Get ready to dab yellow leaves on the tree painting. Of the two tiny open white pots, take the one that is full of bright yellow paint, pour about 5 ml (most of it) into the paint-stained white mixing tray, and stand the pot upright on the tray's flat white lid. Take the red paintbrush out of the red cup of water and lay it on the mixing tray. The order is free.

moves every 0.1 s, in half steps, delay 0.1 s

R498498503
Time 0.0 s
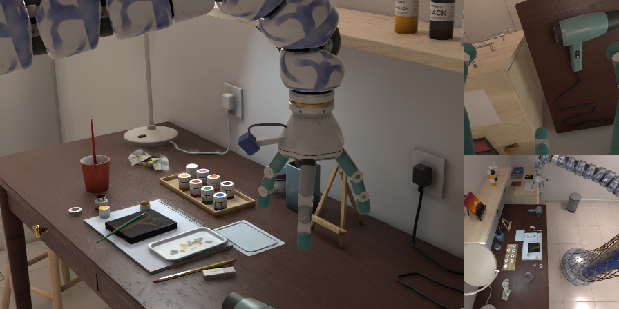C520 R525608494500600500519500598142t500418647i571541647m429541647e460531478

hold
Re503518502
Re502528501
Re502534501
hold
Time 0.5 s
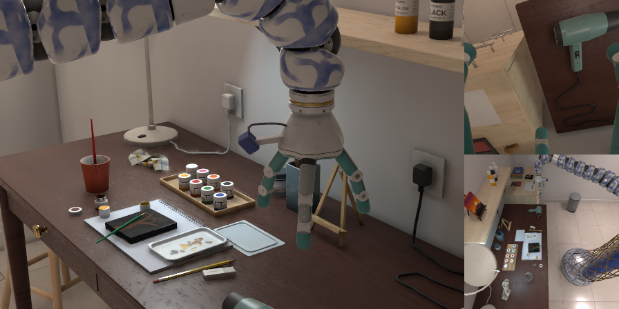C520 R525608494500600500519500598142t500418647i571541647m429541647e460535479

R497500501
hold
R498498503t500505500i495497500m505497500
R495500514t500512500i490494500m510494500
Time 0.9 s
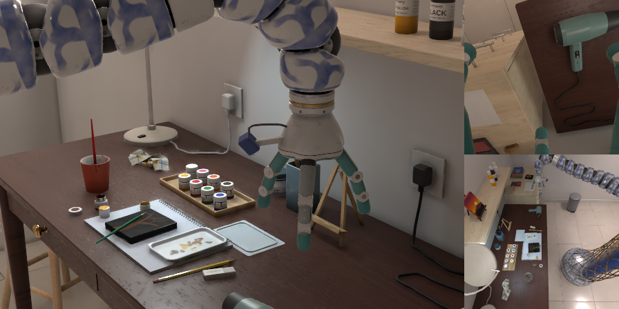C520 R525608494500600500519500598142t500418647i571541647m429541647e460536479

R492504529499498497500t500511500i490494500m510494500
R486510556501494496500t500509499i491495499m509495499
R481516580502492494500t500506500i491495500m509495500
R478522606502490494500t500505500i490495500m510495500e481500548
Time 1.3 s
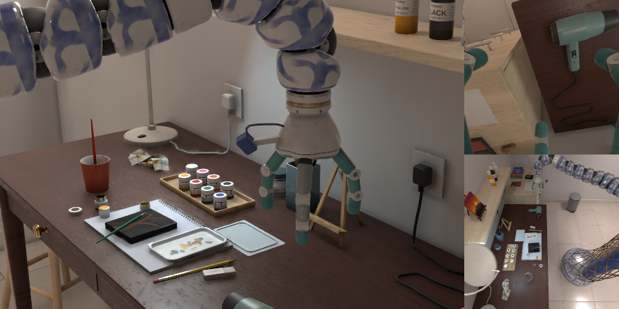C520 R523610500501600500517499599118t500432647i558533647m442533647e458539483

R473526623503490492500t500506500i490494500m510494500
R467528628503490492500t500507500i490494500m510494500
R463530630503490492500t500508500i490494500m510494500
R458532631503488492500t500508500i490494500m510494500
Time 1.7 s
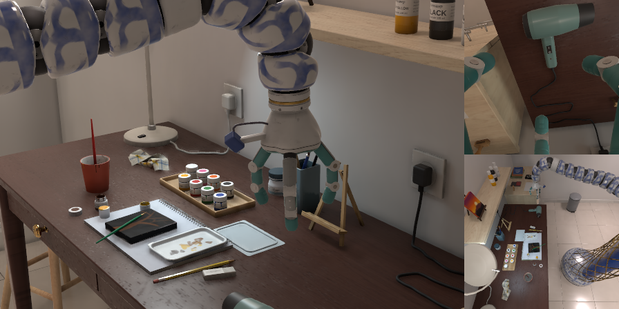C520 R519614521506600502511497599095t500440647i546526647m454526647e454541494

R454530629503488492500t500508500i490494500m510494500
R452528630504488491500t500509500i490494500m510494500
R450528626506488492500t500509500i489494500m511494500
R452526608505490493500t500511500i489494500m511494500
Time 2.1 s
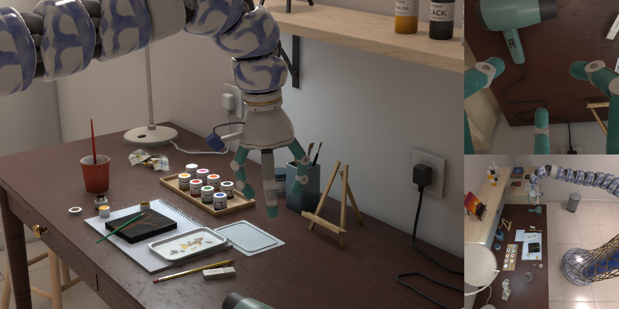C520 R512620543510599504504496600069t500450647i534520647m466520647e448545506

R458522592505490493500t500512500i489494500m511494500
R460518582505492493500t500512500i495497500m505497500
R453520589505492493500t500512500i496498500m504498500
R443526599505490493500t500507500i498499499m502499499
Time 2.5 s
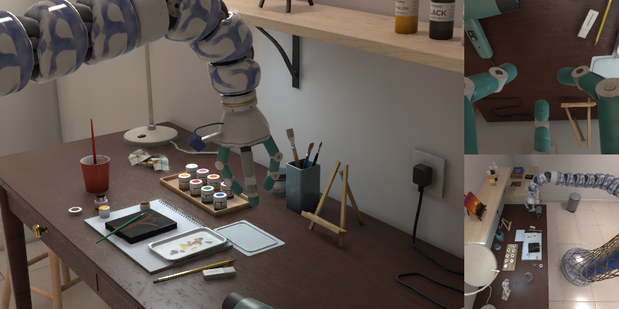C520 R504624560514599507498493600044t500465647i524514647m476514647e443547514

R449524588503490495500t500507498i488493496m512493496
R464516563t500503499i498499499m502499499
R475510539504496498500t500509497i490494496m510494496
R481508528t500500501i505503502m495503502
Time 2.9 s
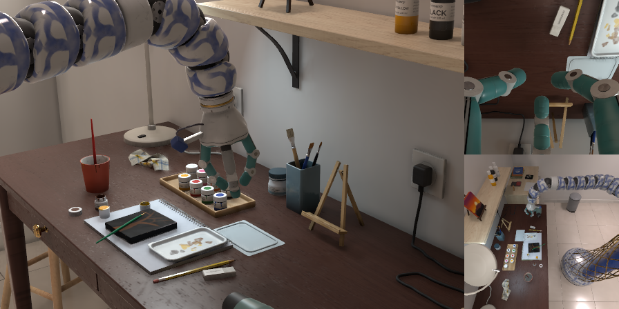C520 R497628574516598509493492599029t500473646i517510645m482510645e438549522

R480506525501498498500t500501500i499499500m501499500
R480506525501498498500t500498502i507504503m493504503
R481506528501496498500t500500501i504502501m496502501
R481506528501496498500
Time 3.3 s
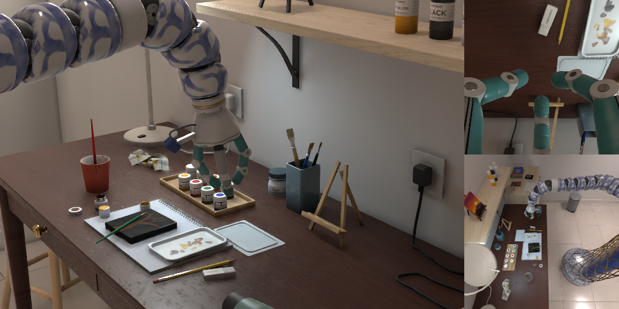C520 R494629579517598511491491599031t500474646i519511646m481511646e436550524

R482506529501496498500
R483504527501496498500
R483502525
R484504520501498498500
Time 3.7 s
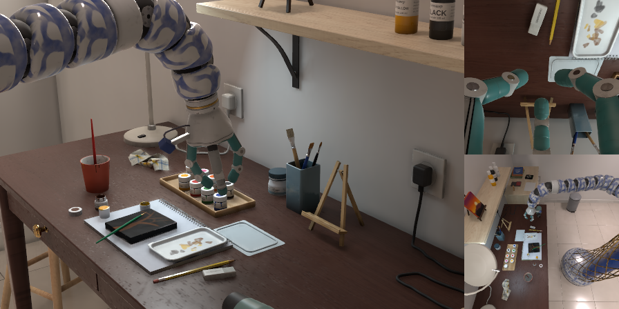C520 R491630583517598512489490599034t500474647i522512646m478512646e435550527

R483506517
R486506517
R485504519501498498500
R486502520502498497500e500444524
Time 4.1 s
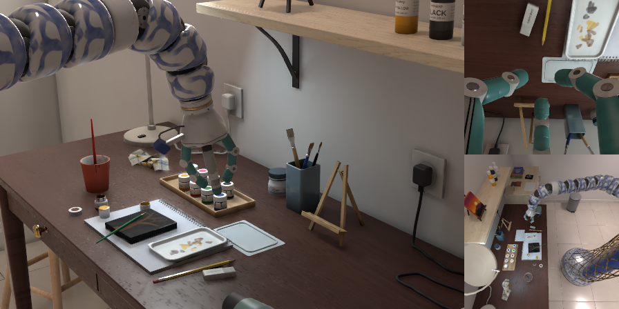C520 R488632586517598512488490599034t500474647i522512646m478512646e433550529

R485502519e480556515
R483504517502498497500e421690557
R480502518e414708557
R486490510e412680561
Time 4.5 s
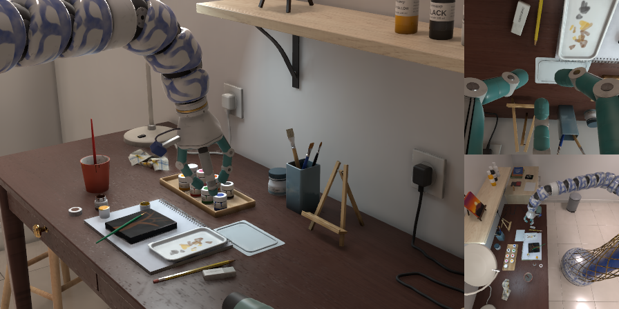C520 R486635592518597514483489598034t500474647i522512646m478512646e431554533

R472494512503506499500e400662574
R452514523503506499500e386654591
R427536539503504499500e368648606
R400550560502500501500e354636620
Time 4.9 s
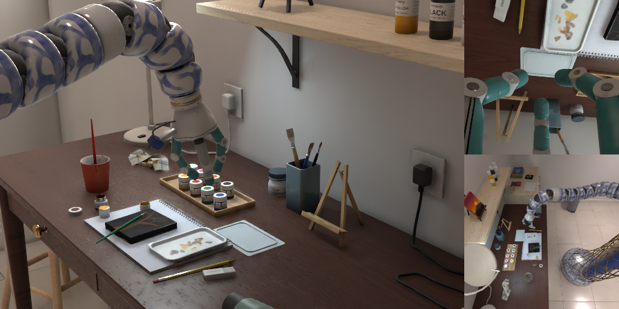C520 R484631600520596517478488597034t500474647i522512646m478512646e424566540

R378562581502496501500e345624626
R358570596501492503500e343608625
R344576606499486502500e346592617
R343570610499482502500e359572602
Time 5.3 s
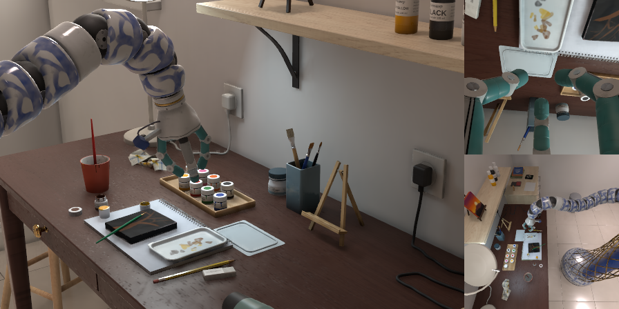C520 R472636611520596520475486596034t500474647i522512646m478512646e407579555

R354558606498480499500e381550583
R375542593498480499500e406534566
R390536582498480499500e423526551
R397534575500482500500e433522541
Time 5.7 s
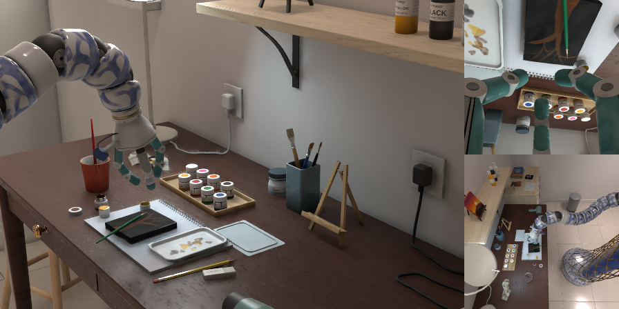C520 R447646629517596521463486592034t500474647i522512646m478512646e388587568

R406536566501484498500e439524536
R418540555500486500500e438536537
R429546543500488500500e441546537
R444546532500490500500e450548531
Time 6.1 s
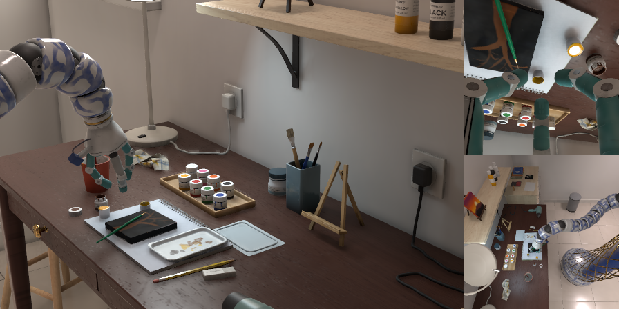C520 R431653640515596523454487588034t500474647i522512646m478512646e377593574

R457538524e460542523
R470530516500496500500e470536516
R482518509
R491506506501498498500
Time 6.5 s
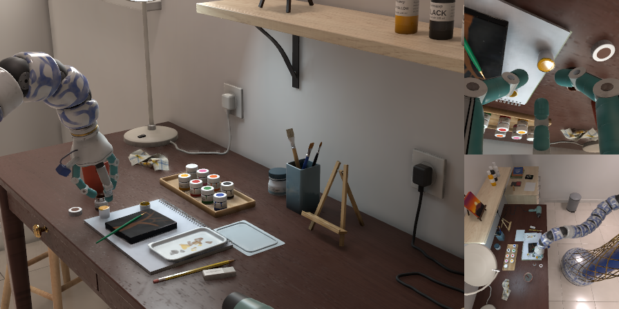C520 R424660644514596523451486586034t500474647i522512646m478512646e372599578

hold
hold
hold
hold
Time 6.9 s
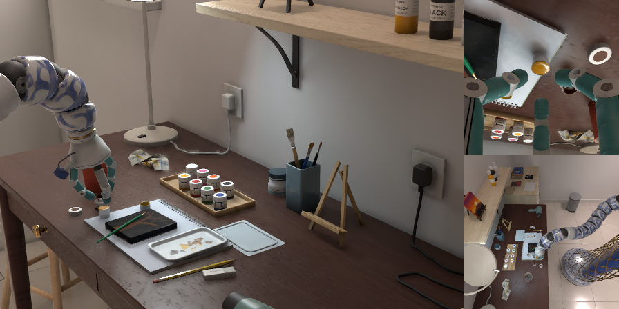C520 R423660645514596524451486586034t500474647i522512646m478512646e371600578

hold
hold
R498498499
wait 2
R498504499
R498510499
R498518499
R499526497
R499532497
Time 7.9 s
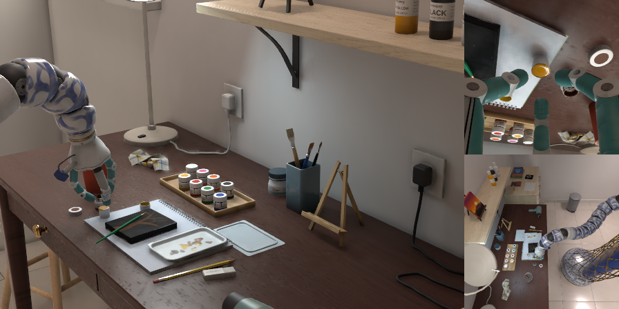C520 R423662645514596524451486586034t500474647i522512646m478512646e371601577

R499534497
R498528499
R497520501
R497512501
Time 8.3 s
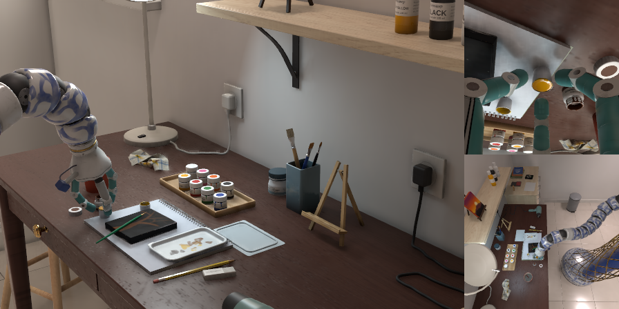C520 R424668644514596523451486586034t500474647i522512646m478512646e372604576

R497508501
hold
Rt500505500i496498500m504498500
hold
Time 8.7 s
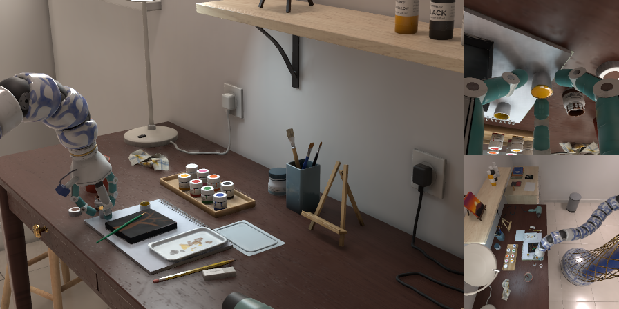C520 R424670644514596524451486586034t500475647i522512646m478512646e372605576

Rt500505500i496498500m504498500
Rt500505500i496498500m504498500
Rt500505500i496498500m504498500
Rt500505500i496498500m504498500
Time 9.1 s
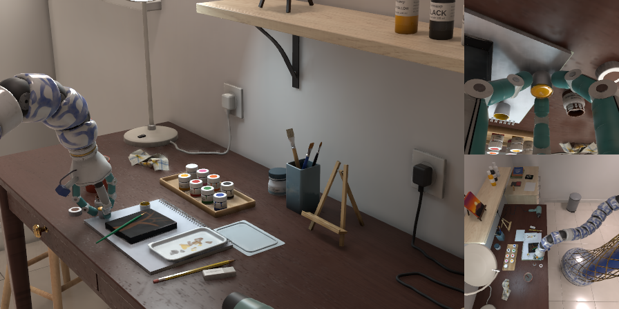C520 R423670644514596524451486586023t500481647i517510647m483510647e372605576

Rt500502499i497498499m503498499
Rt500503498i496497497m504497497
hold
hold
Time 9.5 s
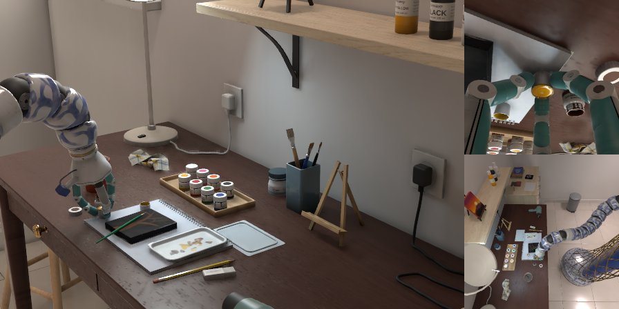C520 R423670644514596524451486586021t500482647i516509646m484510646e372605576

Ri497498499
R498496499
R498492499
R499486502
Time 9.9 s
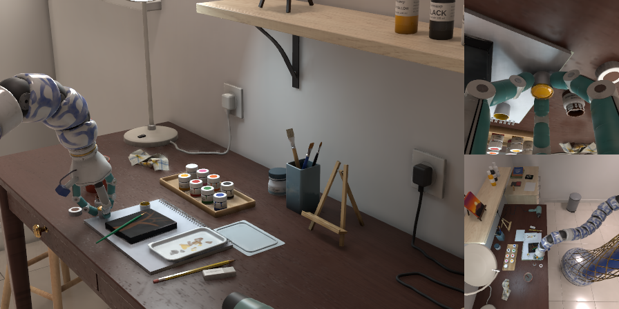C520 R423669644514596524451486586021t500482647i517510646m484509646e371605576

R499478502497500501500
R499472502496500502500
R500468500496500502500
R498468499495500504500
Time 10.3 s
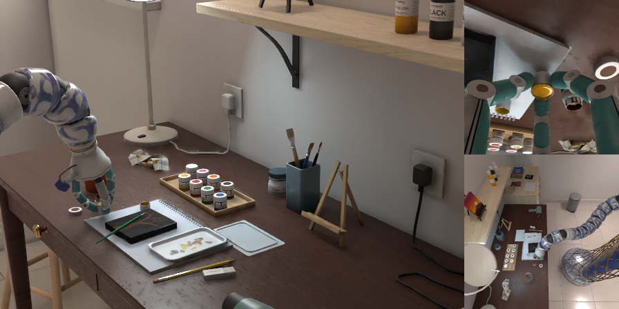C520 R423666645514596522451487586021t500482647i517510647m484509646e373601577

R498472499i496498498m503499499
R498480499496500502500
R498488499
hold
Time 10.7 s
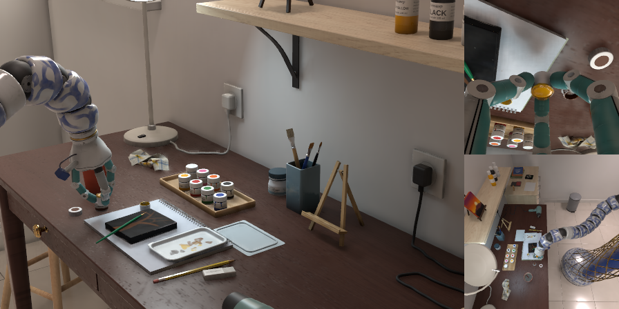C520 R423661644512597520451488586021t500482647i516510646m484510646e374598578

hold
hold
hold
hold
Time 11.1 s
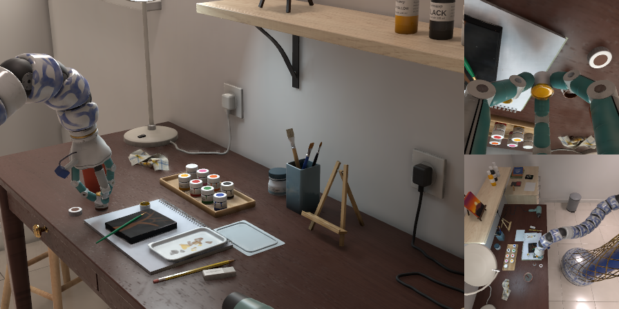C520 R423661644512597520451489586021t500482647i516510646m484510646e374598578

hold
hold
hold
hold
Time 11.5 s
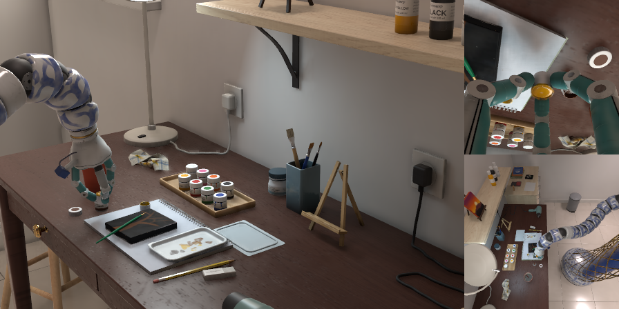C520 R423661644512597520451489586021t500482647i516510646m484510646e374598578

hold
hold
hold
hold
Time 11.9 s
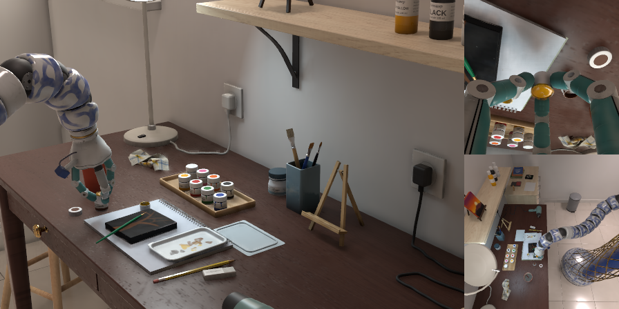C520 R423661644512597520451488586021t500482647i516510646m484510646e374598578

hold
hold
hold
hold
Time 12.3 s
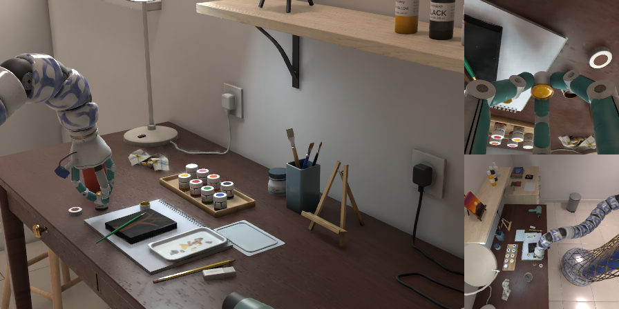C520 R423661644512597520451489586021t500482647i516510646m484510646e374598578

hold
hold
hold
hold
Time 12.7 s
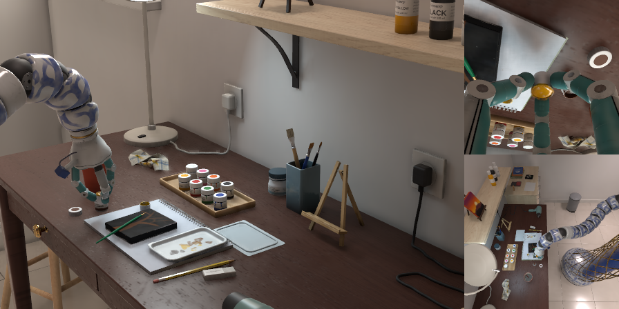C520 R423661644512597520451489586021t500482647i516510646m484510646e374598578

hold
Rm502498499
R501498498
R503498495500498500500
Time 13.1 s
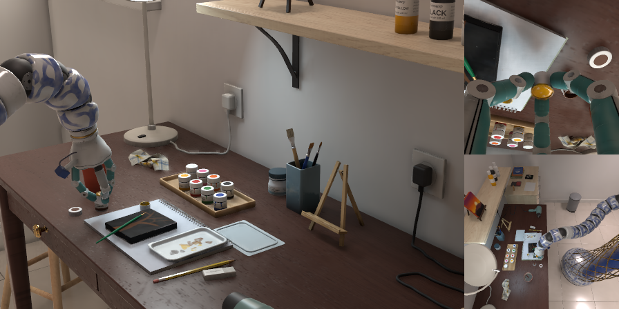C520 R423661644512597520451489586021t500482647i516510646m483510646e375598578

R511498491500496500500
R519498484500494500500
R529498476500492500500
R540498467500490500500
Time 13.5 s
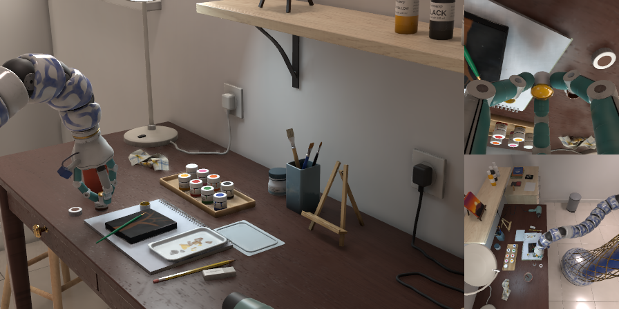C520 R426661643512597520449489585021t500482647i516510646m483510646e377598577

R549498461500488500500
R559498453500486500500
R565498448500484500500
R569500446500482500500
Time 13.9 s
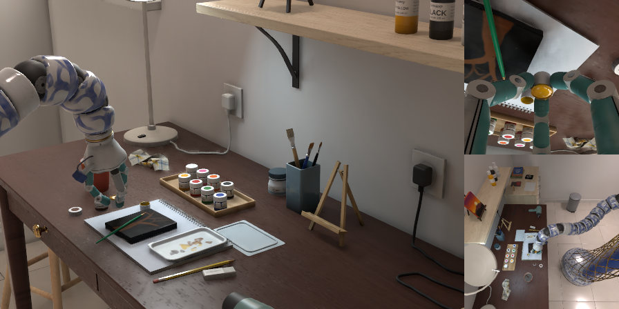C520 R435661636510597521442489581021t500482647i516510646m483510646e384598572

R568500445500482500500
R568502445500482500500
R568502445500482500500
R569504446500482500500
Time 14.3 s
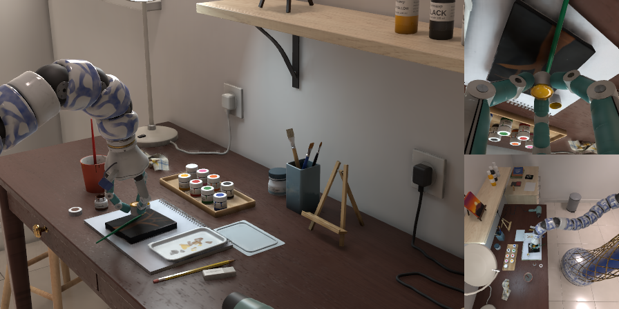C520 R447661626508597522434489574021t500482647i516510646m483510646e395598565

R569506446500482500500
R569506446500482500500
R569506446500484500500
R564508450500484500500
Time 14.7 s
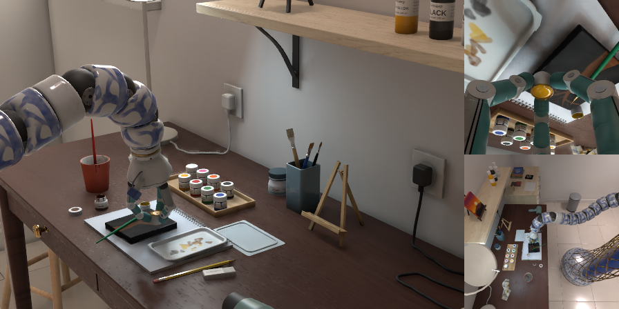C520 R460662616505597522426489566021t500482647i516510646m483510646e408597556

R556508454500486500500e560494459
R546504461500488500500e549496468
R539502469501490498500e538494470
R528502478501492498500e530494477
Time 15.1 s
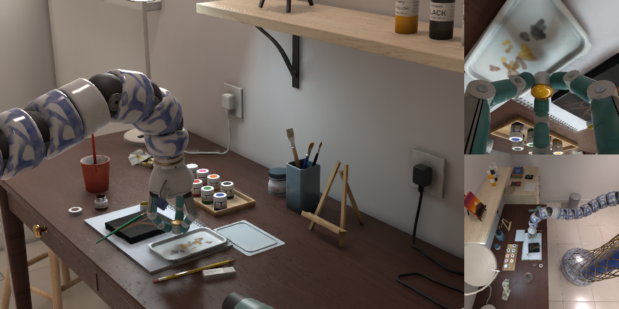C520 R470664609503597522421489560021t500482647i516510646m483509646e417595550

R517502485
hold
hold
hold
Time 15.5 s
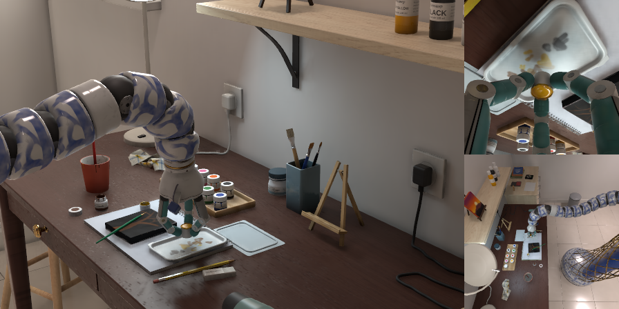C520 R473664606503597523419489558021t500482647i516510646m483509646e420595548

hold
Rt500504498i497497498m503499499
hold
R497498501
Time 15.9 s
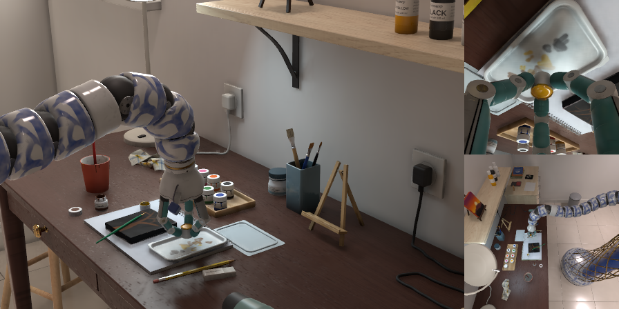C520 R473665606503597523419489558021t500482646i516510646m483510646e420595548

hold
hold
R497500501497500498500
R496500502495500494500
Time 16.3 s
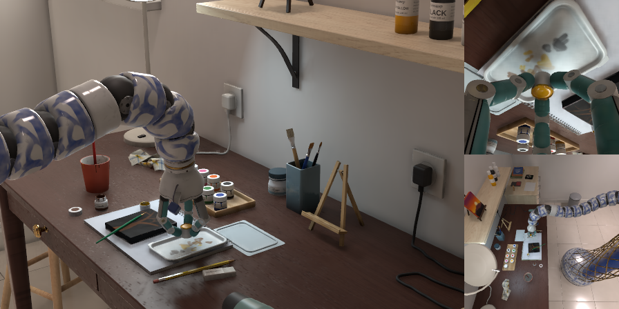C520 R473664606503597523419489558021t500483646i516509646m484510646e419595548

R493500503489498485500
R493498503484498477500
R493498503479500471500
R496496502475500466500
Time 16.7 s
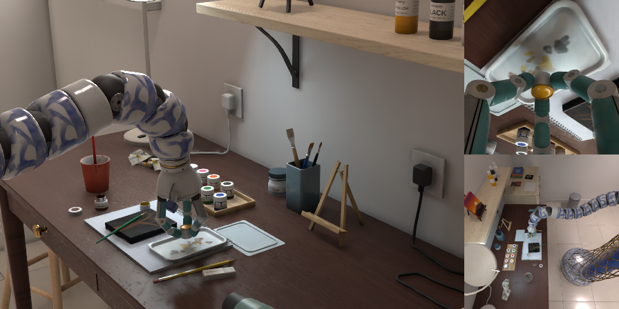C520 R472665606512598516418500557021t500483646i517509646m484510646e411597554

R498496503473500462500
R494498505472500459500
R494500505471500458500
R494500505471500458500
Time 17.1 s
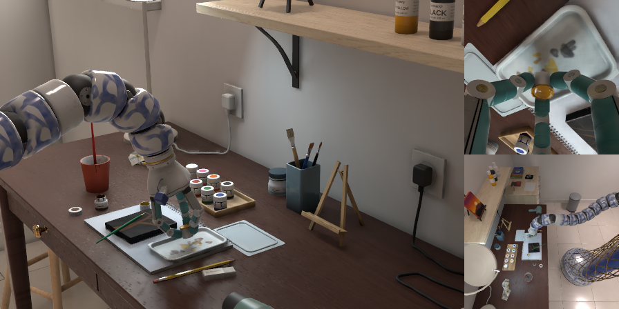C520 R472665606533594501421527555021t500483646i517509646m484510646e396601564

R495498504470500460500
R493500503471502461500
R492500504472500459500t500503499i496498499
R493500507472500459500
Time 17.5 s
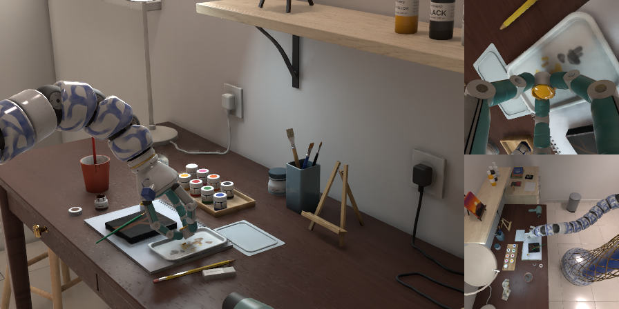C520 R472665606553583486430553549021t500483646i517509646m484510646e384607572

R493500507472500459500
R493498507471500461500
R493500503473500462500
R492498504475500463500
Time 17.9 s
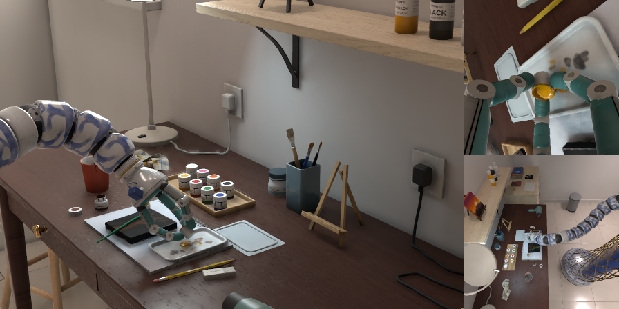C520 R472665607571565473445575538021t500483646i516510646m484510646e376615578

R492500504477500467500
R495498504479500471500e479536520
R496496502484500477500
R496498502488500482500
